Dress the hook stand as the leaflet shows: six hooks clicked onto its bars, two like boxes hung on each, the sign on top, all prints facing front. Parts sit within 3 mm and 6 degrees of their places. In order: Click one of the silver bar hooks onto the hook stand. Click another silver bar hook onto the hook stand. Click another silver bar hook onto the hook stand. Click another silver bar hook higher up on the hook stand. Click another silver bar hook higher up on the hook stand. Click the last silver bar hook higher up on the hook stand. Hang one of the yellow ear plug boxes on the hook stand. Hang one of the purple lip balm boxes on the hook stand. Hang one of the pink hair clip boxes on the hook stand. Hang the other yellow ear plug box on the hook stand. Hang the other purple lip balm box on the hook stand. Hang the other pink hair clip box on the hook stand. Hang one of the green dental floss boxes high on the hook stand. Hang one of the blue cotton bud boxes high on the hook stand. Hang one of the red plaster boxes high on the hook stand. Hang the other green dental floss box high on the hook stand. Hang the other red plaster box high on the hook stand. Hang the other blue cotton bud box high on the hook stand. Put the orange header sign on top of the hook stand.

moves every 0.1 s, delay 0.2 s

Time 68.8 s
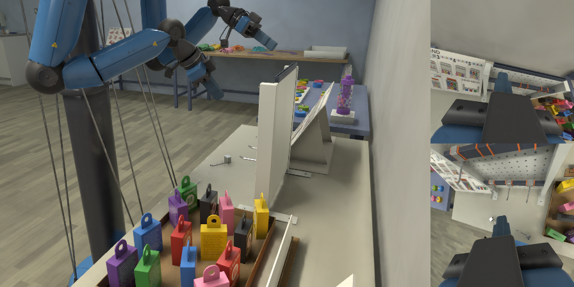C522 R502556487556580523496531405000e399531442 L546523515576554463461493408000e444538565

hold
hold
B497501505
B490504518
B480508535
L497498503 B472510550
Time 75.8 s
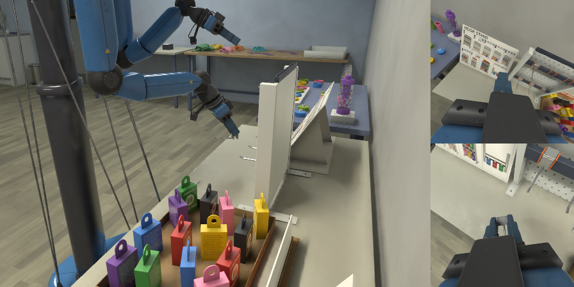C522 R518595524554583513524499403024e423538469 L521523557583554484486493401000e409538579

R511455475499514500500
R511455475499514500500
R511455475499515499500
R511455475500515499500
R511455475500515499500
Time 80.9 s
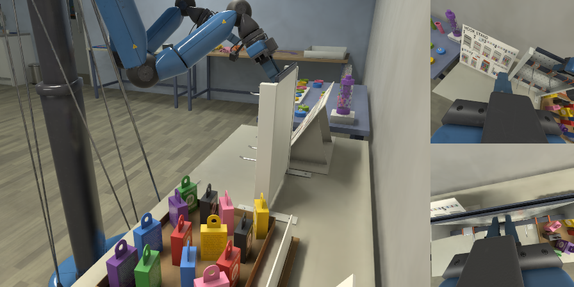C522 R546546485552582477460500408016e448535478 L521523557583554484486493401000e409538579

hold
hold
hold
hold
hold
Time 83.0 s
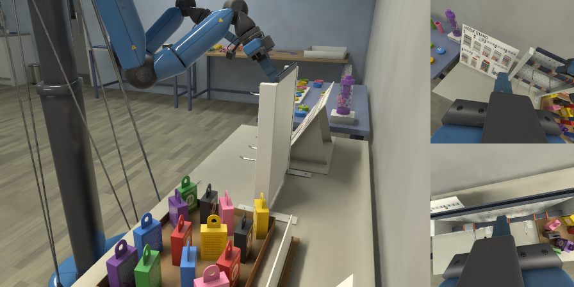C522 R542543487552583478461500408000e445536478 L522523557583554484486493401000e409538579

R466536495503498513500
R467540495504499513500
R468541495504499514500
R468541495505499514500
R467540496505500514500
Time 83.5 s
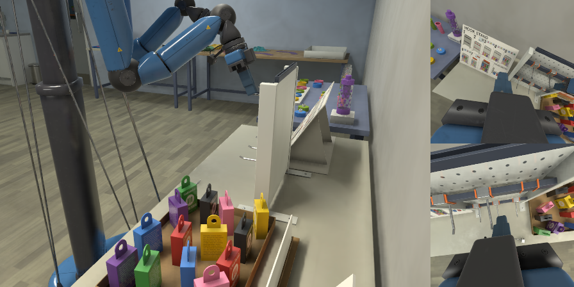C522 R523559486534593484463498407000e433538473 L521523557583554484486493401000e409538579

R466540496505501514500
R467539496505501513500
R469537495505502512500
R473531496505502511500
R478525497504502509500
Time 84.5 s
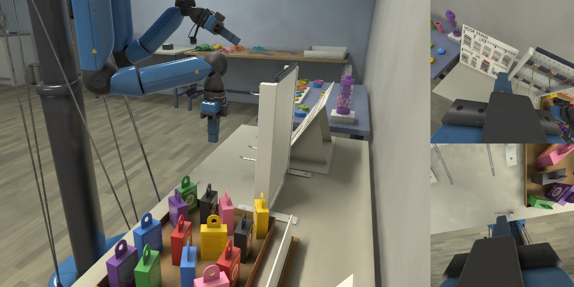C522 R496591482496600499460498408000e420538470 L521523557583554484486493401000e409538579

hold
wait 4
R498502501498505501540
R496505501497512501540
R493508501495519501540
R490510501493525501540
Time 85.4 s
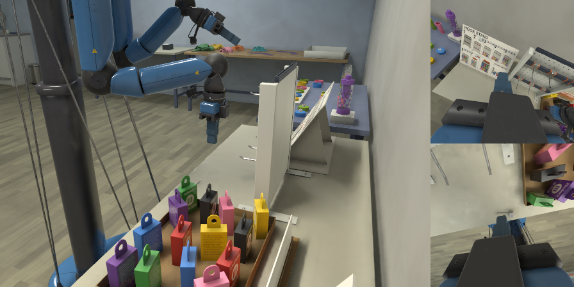C522 R495592483495600498453495412000e420538470 L521523557583554484486493401000e409538579

R489511501492528501536
R490512500491529500500
R490512501491528499500
R489511501490528499500
R489511500490528499500
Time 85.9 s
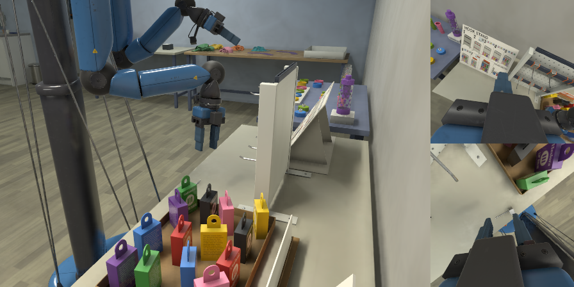C522 R490598483490599487418484444046e419538469 L521523557583554484486493401000e409538579

R489511501489528499500
R488511501488527498500
R487511500487527498500
R486511500487526498500
R487512501486526497500
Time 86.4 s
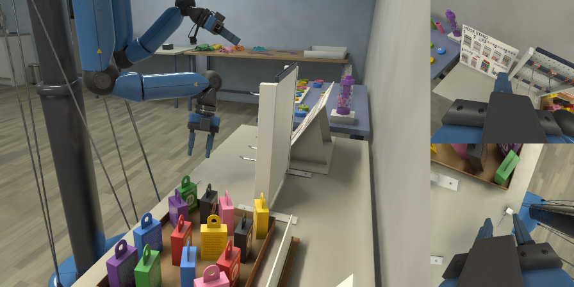C522 R483605483481594471402481503046e422538469 L521523557583554484486493401000e409538579

R487513500485525497500
R486513500485524497500
R488513501486521497500
R490513501488517497500
R493512500492511498500
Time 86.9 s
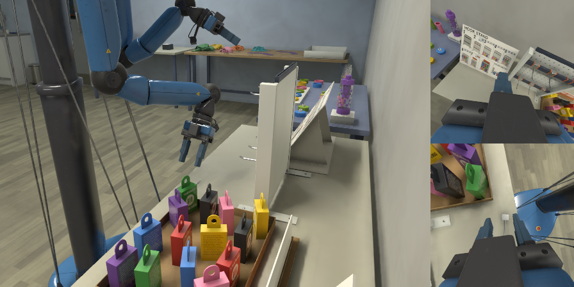C522 R476612484469585458413493549046e427538472 L521523557583554484486493401000e409538579

R495509500495506499500
R498505500
R500501500500501500500
hold
hold
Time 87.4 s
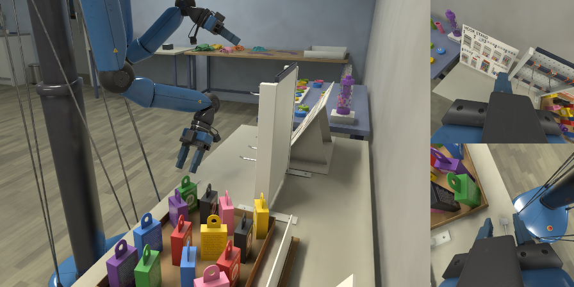C522 R474616484466582454420500560046e430538474 L521523557583554484486493401000e409538579

hold
R499510500
R499520500
R500525499500499500500
R500526500
R500521500
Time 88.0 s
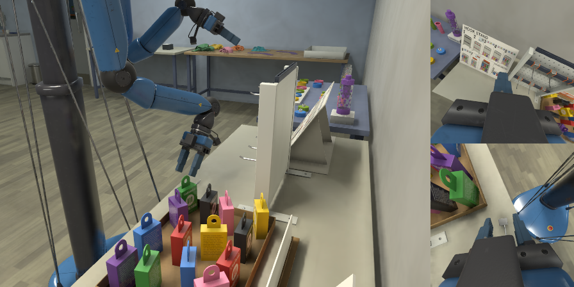C522 R473622483465582454420500560046e433538475 L521523557583554484486493401000e409538579

R500513500
R500506500
R500502500
hold
R500500500500500500464
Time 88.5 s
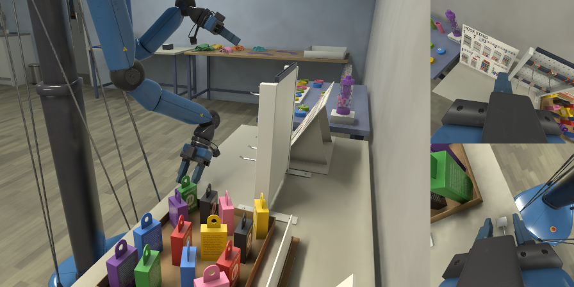C522 R474630483466582454419500559046e437537478 L521523557583554484486493401000e409538579

R500499500
hold
hold
R500500500
hold
hold
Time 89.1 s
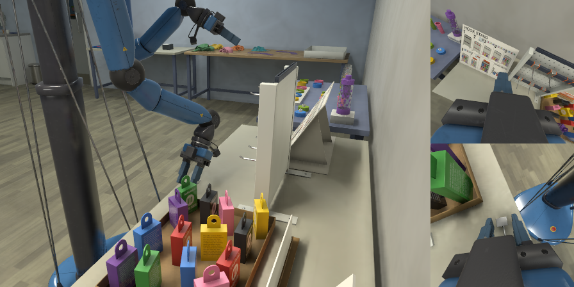C522 R473630483466582454419500559034e436537477 L521523557583554484486493401000e409538579

hold
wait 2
R500491500
R502481499501498500500
R509470497503491500500
R516460495505483499500
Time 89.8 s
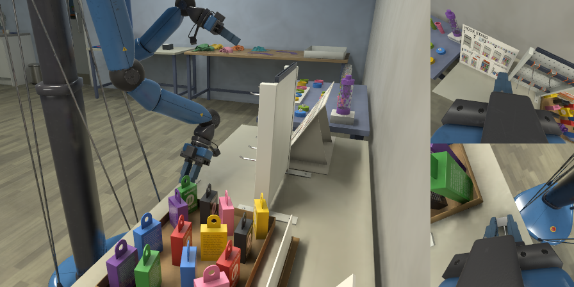C522 R474629483466582454419500559023e436537477 L521523557583554484486493401000e409538579

R521456493507478499500
R524456492507475499500
R526456492506474499500
R526456493505473499500
R526456493504473499500
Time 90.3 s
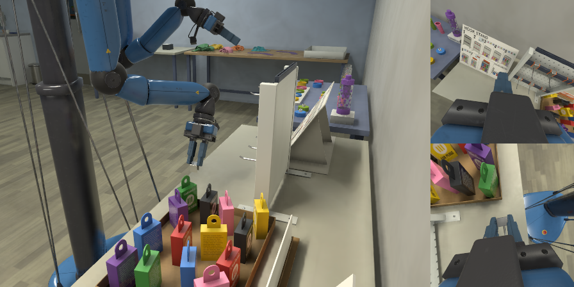C522 R483608481483588455405497530023e425538470 L521523557583554484486493401000e409538579

R526456493503473498500
R526455494502472498500
R526455494501472498500
R526455494500472497500
R526455494499472497500
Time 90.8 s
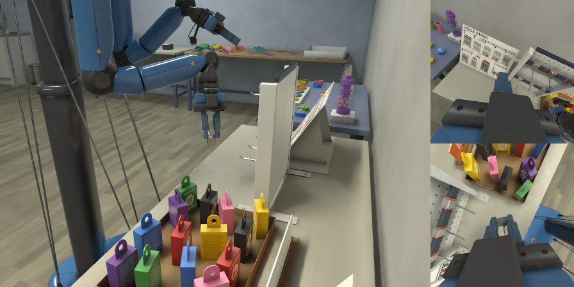C522 R498581477510591461404499474023e420538469 L521523557583554484486493401000e409538579

R526455495497473496500
R526455495496473495500
R526454494495473495500
R526455494495474495500
R526461494494477494500
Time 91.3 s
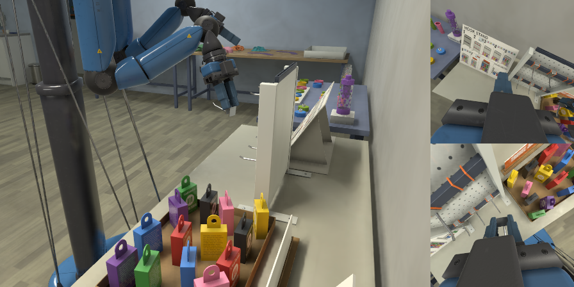C522 R511559474533589468426503432023e422538470 L521523557583554484486493401000e409538579

R526469493494481494500
R525484492496487496500
R523498492498493498500
R517504493
R511504496
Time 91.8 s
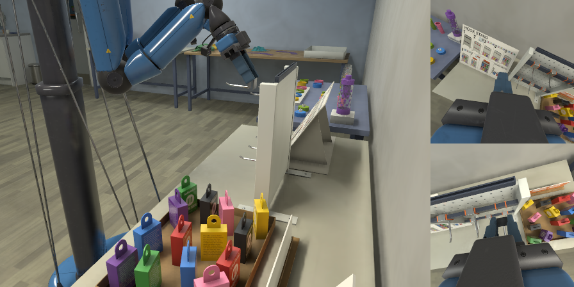C522 R525540470552582477458501409023e431538472 L521523557583554484486493401000e409538579

R505502498
hold
hold
hold
hold
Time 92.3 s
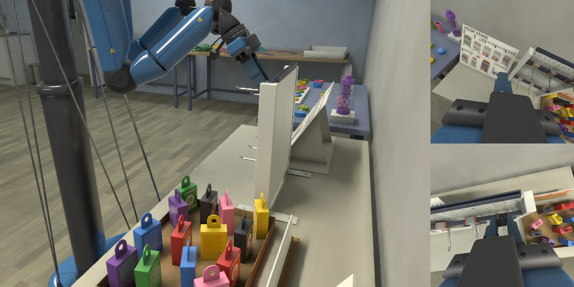C522 R531542468553582478460501408023e434538472 L521523557583554484486493401000e409538579

hold
R501500500
R503500499499500500500
R505500498
R505500498
R505501498
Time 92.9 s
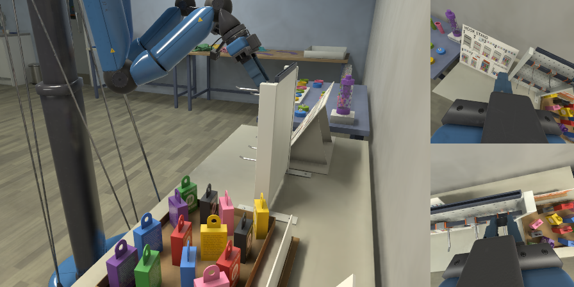C522 R532542467553582477460500408023e434538472 L521523557583554484486493401000e409538579

R505501497
R505501497
R503501499
R501502500
R499502499
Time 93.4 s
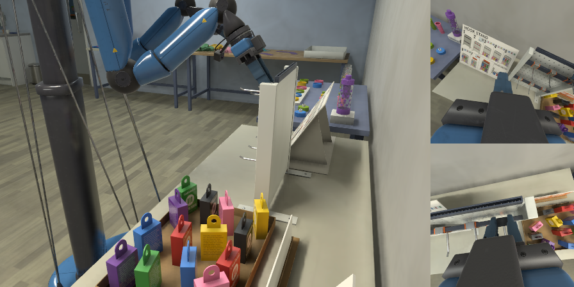C522 R535543466553582477460500408023e436537472 L521523557583554484486493401000e409538579

R499501498
R499501499
R500502500
R500503500
R501504500
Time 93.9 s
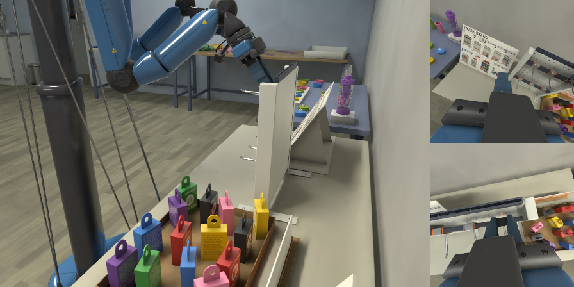C522 R535544466553582477460500408023e436537472 L521523557583554484486493401000e409538579

R501506500
R501509500
R501501500500500500500
R501500500501500502500
hold
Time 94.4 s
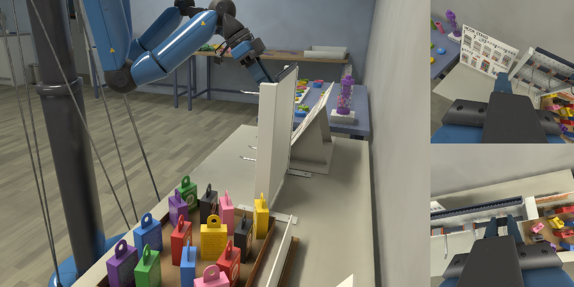C522 R534544466554581476460500408024e435537472 L520523557583554484486493401000e409538579

hold
R499499500
hold
hold
R500500501
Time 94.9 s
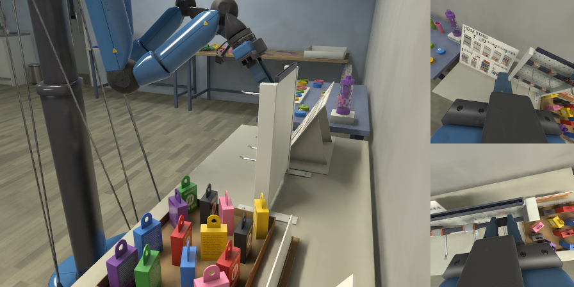C522 R535544466553582477460500408023e436537472 L521523557583554484486493401000e409538579

R500501501
R500502500
R499503500
R499504500
R499504500
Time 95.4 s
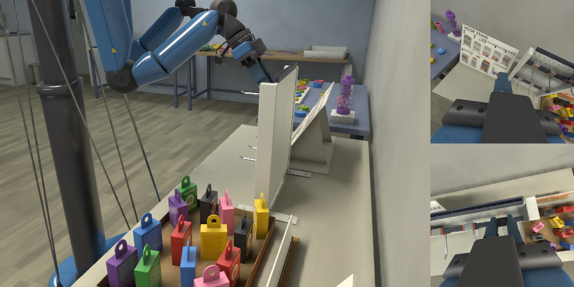C522 R535545466553582477460500408023e435537472 L521523557583554484486493401000e409538579

R499503500
hold
R499500501500500501500
hold
R499500501500500500510
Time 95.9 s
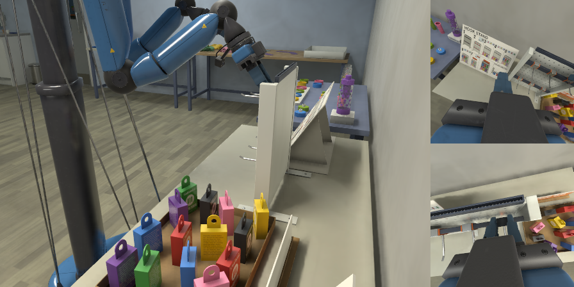C522 R535547466553582477460500408023e434538472 L521523557583554484486493401000e409538579

R498501500500500500508
R498502500
R498500500
R499496500500500501492
R503494499
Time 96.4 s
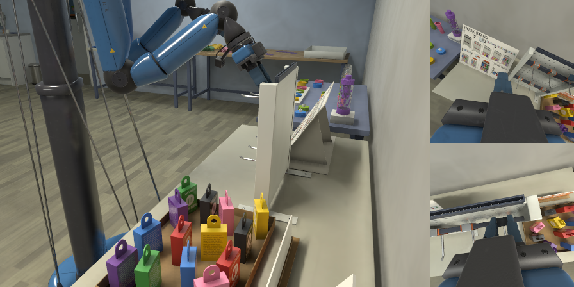C522 R535547466553582477460500408027e434538472 L521523557583554484486493401000e409538579

R506496497
R506499498
R503500499
hold
R499499500500500500485
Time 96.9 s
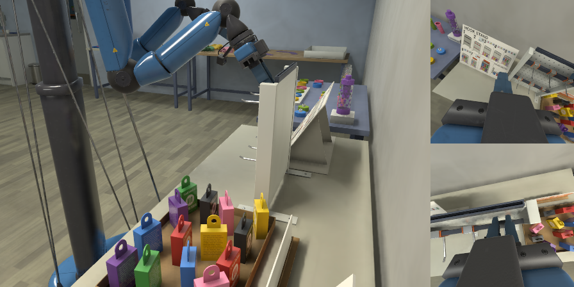C522 R536545465552582477460500408015e437537472 L521523557583554484486493401000e409538579

hold
hold
hold
hold
R500503500
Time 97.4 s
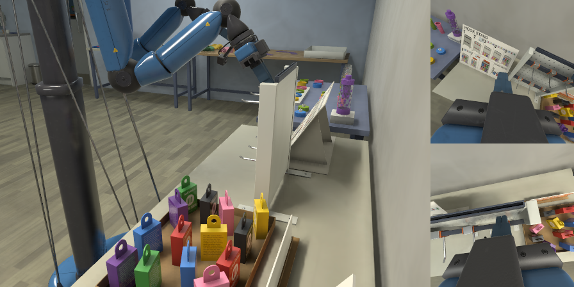C522 R536545465552582477460499408000e437537472 L521523557583554484486493401000e409538579

R500506500
R499507500
R499506500
R499510500
R500514500
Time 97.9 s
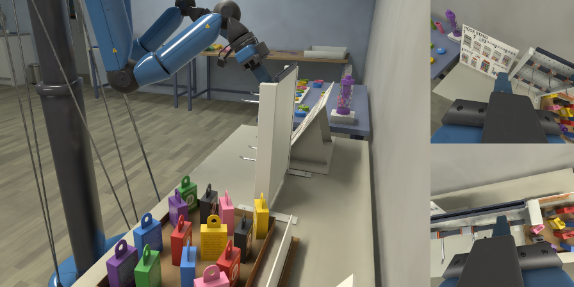C522 R537547465553582477460500408000e436537472 L521523557583554484486493401000e409538579

R500515500
R500515500501500502500
hold
hold
R496500501
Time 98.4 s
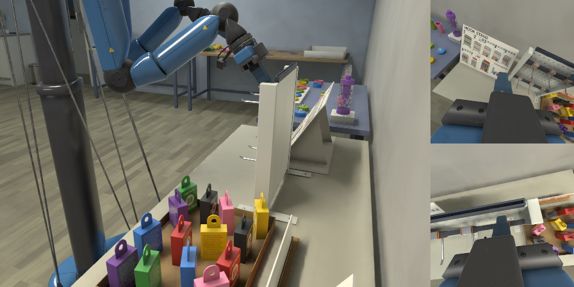C522 R537547465555580476460501408000e435537472 L520523557583554484486493401000e408538579

R491487504
R486481509504497502500
R478486512506494503540
R475498502506493504540
R477509490504494504540
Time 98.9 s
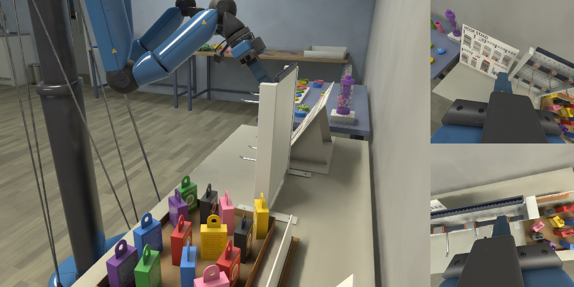C522 R532542468553583482463503407000e434538472 L522523557583554484486493401000e409538579

R483515480501495504540
R488517475499495504540
R491521473497494504540
R492524472496493504536
R493530472496492505500
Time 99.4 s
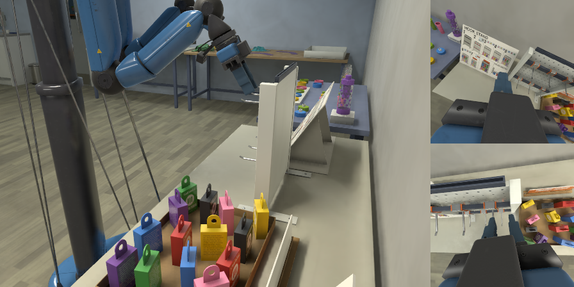C522 R522548460548587490473504404043e424538471 L521523557583554484486493401000e409538579

R494535473496490505500
R496540473496489505500
R499543472496489504500
R505544473498491501500
R510545475500493499500
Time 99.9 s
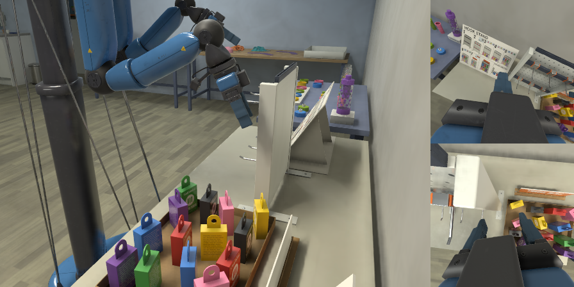C522 R519565446542590492490496401072e422538472 L521523557583554484486493401000e409538579

R514544477502496497500
R516542479503499495500
R515537483503501494500
R512531487502502495500
R508521492501502497500
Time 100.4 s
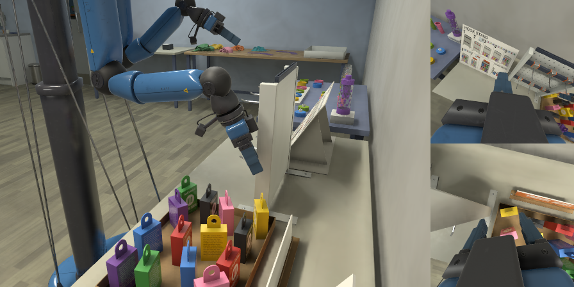C522 R524590432545589498501498400072e427538470 L521523557583554484486493401000e409538579

R505512496501501498500
R503505499
hold
hold
hold
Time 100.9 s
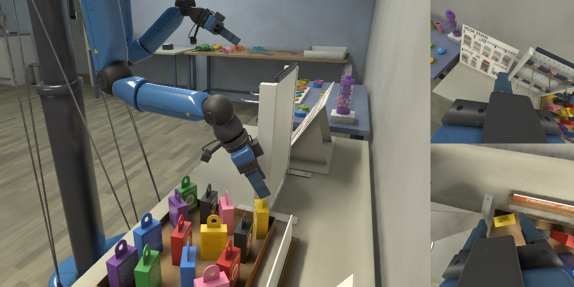C522 R528601428550587500499500400072e431538468 L521523557583554484486493401000e409538579

hold
R500512499500501500500
R500525499
R500531499499501500500
R500531499
R500525499
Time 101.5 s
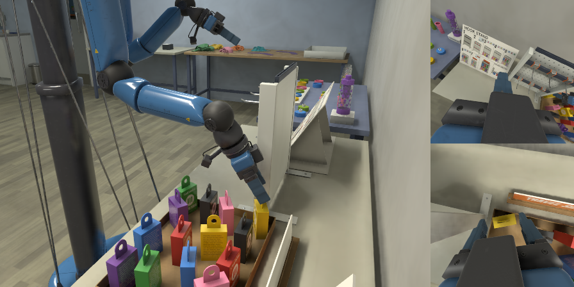C522 R528606428550587499498500400072e432538467 L521523557583554484486493401000e409538579

R499516500
R499507500
R500502500
hold
R500499500500501500482
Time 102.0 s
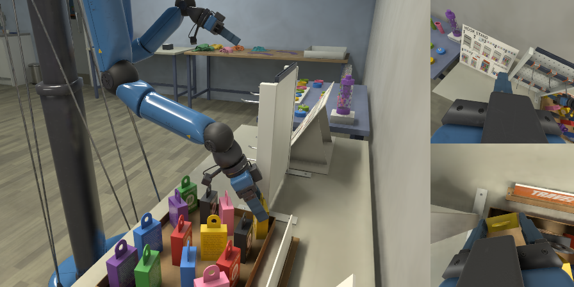C522 R528618428550587498497499400072e434537465 L521523557583554484486493401000e409538579

hold
hold
hold
hold
hold
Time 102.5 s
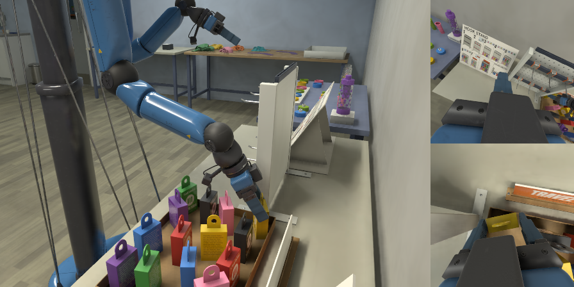C522 R528618428550587498496500400070e434537465 L521523557583554484486493401000e409538579

hold
R500500500
hold
R500500500500500500504
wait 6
R500491500
R499482501
R495477504496497501500
R489476510492494502500
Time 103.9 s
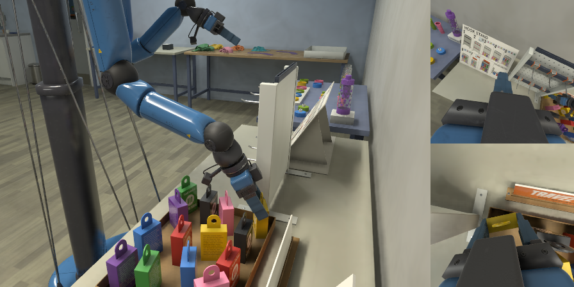C522 R528616428550587498497499400061e434537466 L521523557583554484486493401000e409538579

R483481523490491503500
R478489536491490504500
R480496544494493504500
R484500547497496502500
R484504547500501503500
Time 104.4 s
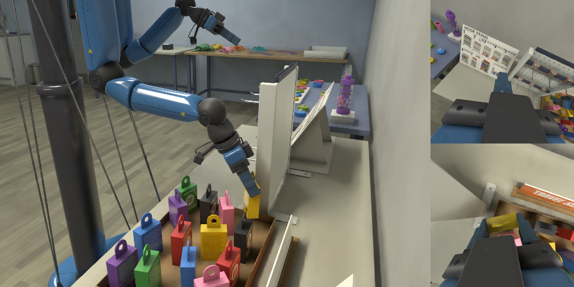C522 R521606437546589492509486401061e422538472 L521523557583554485486493401000e409538579

R482506547503505504500
R483505546504509504500
R485503546504513503500
R490500545504515501500
R497497545505516498500
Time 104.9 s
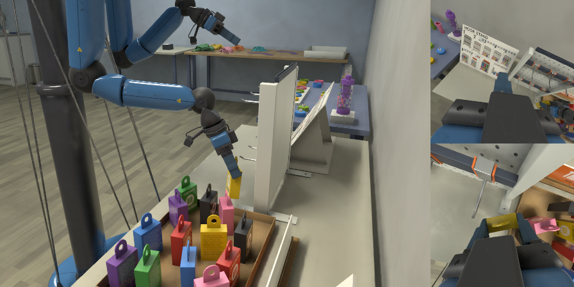C522 R511607466539591489502487401061e410537470 L521523557583554485486493401000e409538579

R504495545505516495500
R509495544504516494500
R513495539504515493500
R516496532503514492500
R519500519502510494500
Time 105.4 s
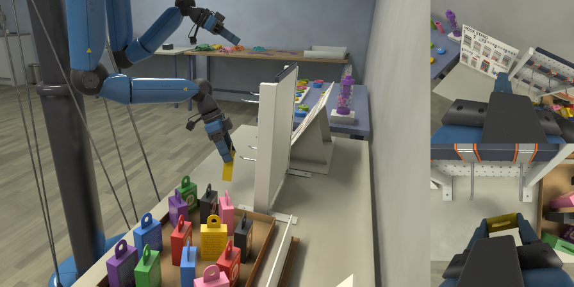C522 R512605490542589483472495404061e418538467 L521523557583554485486493401000e409538579

R521504506502505497500
R517505498
R511504496
hold
hold
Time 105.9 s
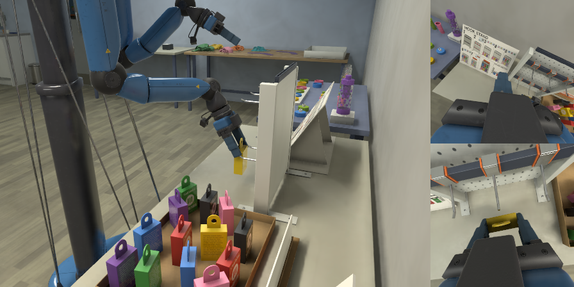C522 R521606496546587480460500408061e426538471 L521523557583554484486493401000e409538579

R500499500
hold
hold
hold
R505502498500503500500
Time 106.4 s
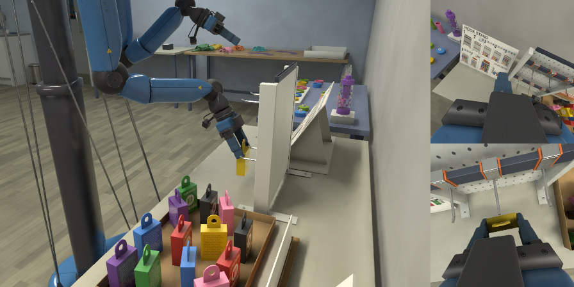C522 R523607495546587480460500408061e427538471 L521523557583554484486493401000e409538579

R511503495500505500500
R515504494
R517505493
R519504492
R520502491
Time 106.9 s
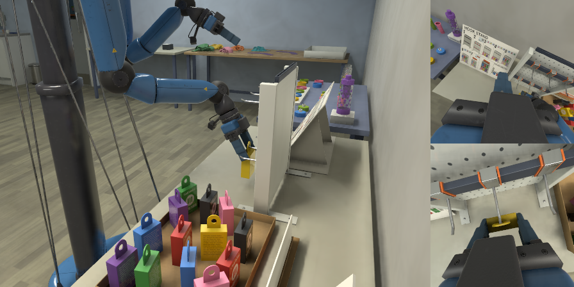C522 R529609493545587478456500410061e432538474 L521523557583554484486493401000e409538579

R519500491
R516500493
R511501495
R506502498500501499510
R502502499
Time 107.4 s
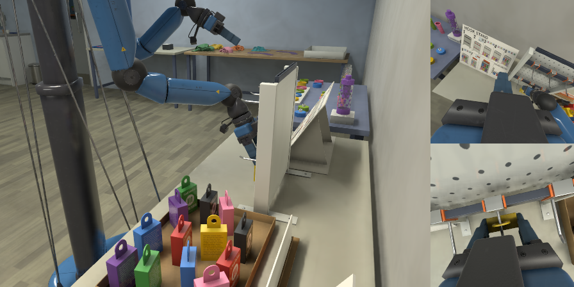C522 R538610489545587478456500410061e439537476 L521523557583554484486493401000e409538579

R501500500499500500500
hold
hold
hold
hold
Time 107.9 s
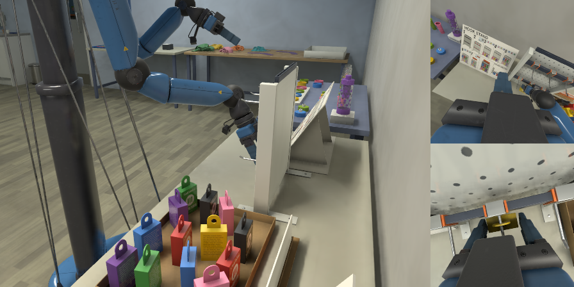C522 R539610488545586477456499410071e440537476 L521523557583554484486493401000e409538579

hold
R493494502
R486487505
R480481506501499500500
R476478505502498501500
R477480500503498502500
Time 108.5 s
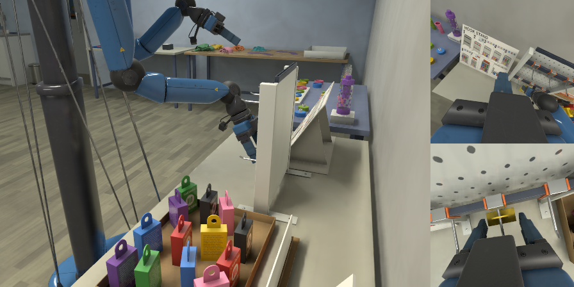C522 R535607490545587478456500410071e437537475 L521523557583554484486493401000e409538579

R481483495504497503500
R484487491504497503500
R485490488503497503500
R485493486502497504500
R485495484501498505500
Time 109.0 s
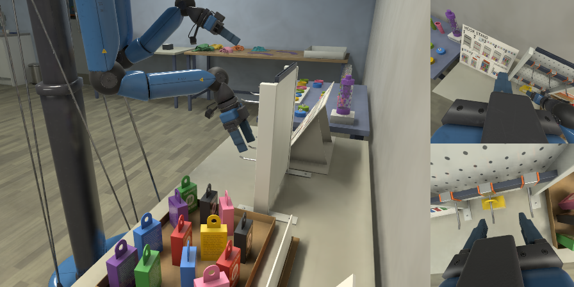C522 R524597488542590486460504408071e425538471 L521523557583554484486493401000e409538579

R485497481501498505500
R484499478500498505500
R482500474500498507500
R480501471501499508500
R478502466501499508500
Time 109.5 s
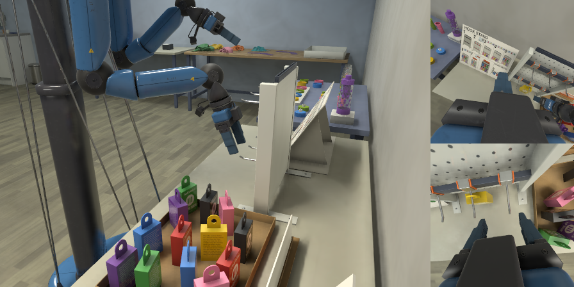C522 R515595478534593489464502407071e417538469 L521523557583554484486493401000e409538579

R475504461501499509500
R472504458502500510500
R471503457503500511500
R471503457503500510500
R472503457503501509500
